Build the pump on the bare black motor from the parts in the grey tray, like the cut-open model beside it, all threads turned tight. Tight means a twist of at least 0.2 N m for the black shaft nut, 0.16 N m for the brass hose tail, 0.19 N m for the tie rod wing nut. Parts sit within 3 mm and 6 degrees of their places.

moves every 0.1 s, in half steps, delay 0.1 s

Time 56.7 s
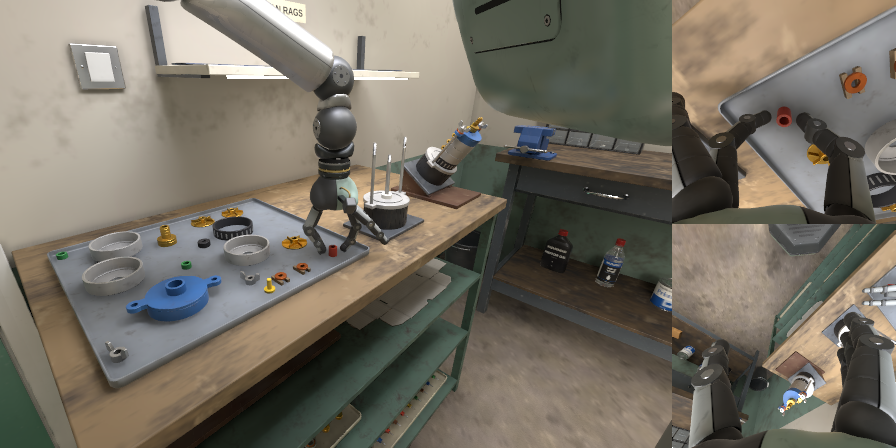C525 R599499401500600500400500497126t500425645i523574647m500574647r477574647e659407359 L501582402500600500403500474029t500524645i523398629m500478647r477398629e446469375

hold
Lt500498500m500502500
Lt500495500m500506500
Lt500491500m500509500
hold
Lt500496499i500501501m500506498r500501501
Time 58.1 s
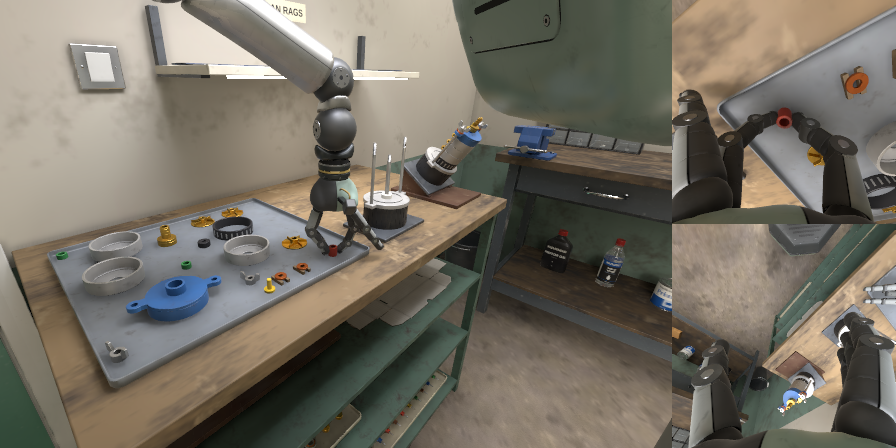C525 R599499401500600500400500497126t500425645i523574647m500574647r477574647e659407359 L501582402500600500403500474012t500516645i523408638m500487646r477410639e446469375

L498496499i500503502r500500499
L498484499i500504502r500501500
L501464498i500504502r500503502
L504434501500502500500i500503502r500506504
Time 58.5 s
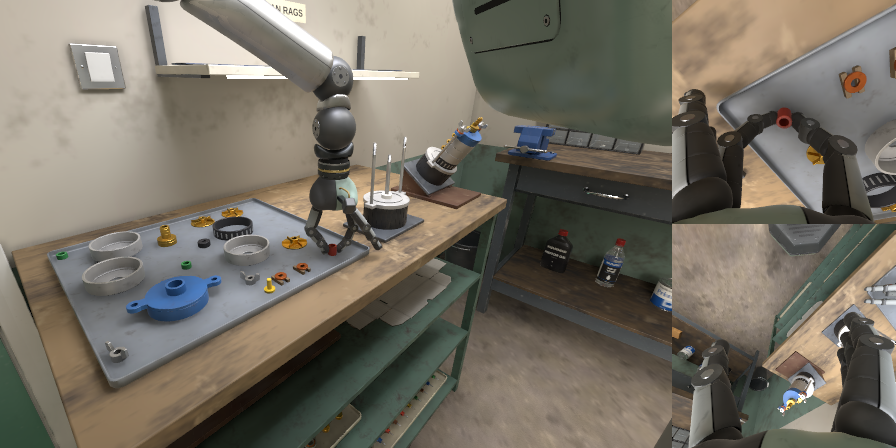C525 R599499401500600500400500497126t500425645i523574647m500574647r477574647e659407359 L501581402500600500403500474012t500516645i523411640m500486646r477412640e445468374

L508408506500504500500i500505502
L517394521500512500500r500502501e508436506
L526392533499520502500
L531394536499524502500i500504502r500499499e535430517
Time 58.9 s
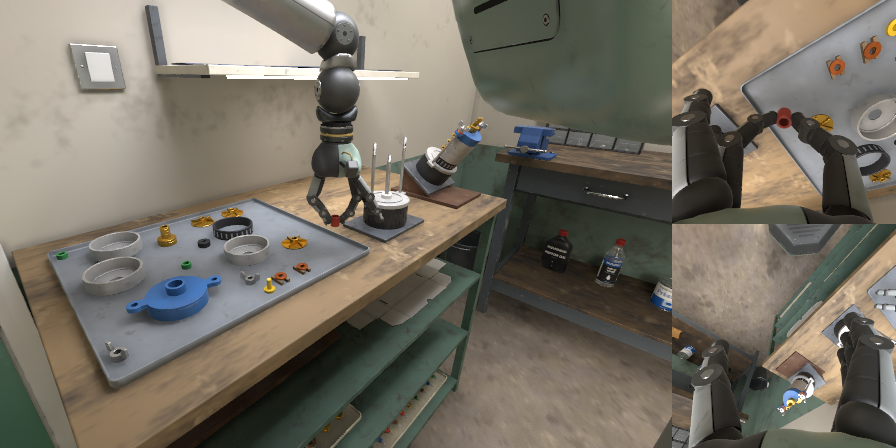C525 R599499401500600500400500497126t500425645i523574647m500574647r477574647e659407359 L503563404501600500402501479012t500516645i523417643m500486646r477416643e444458374

L534394538499526502500i500504502r500501500e541418514
L533392543500526500500e544420511
L535398544500526500500r500503501e552420509
L546418556500526500500r500504502e571432518
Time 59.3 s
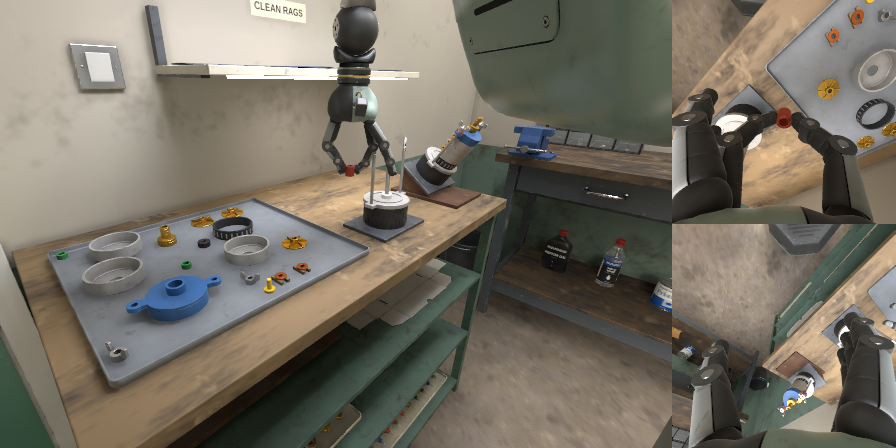C525 R599499402500600500400500497126t500425645i523574647m500574647r477574647e659407359 L510540413500600500400500498012t500516645i523421645m500486646r477417643e452441376

L557438572500524500500e588456527
L565466585500522500500r500504502
L569490590500518500500
L565514582500516500500
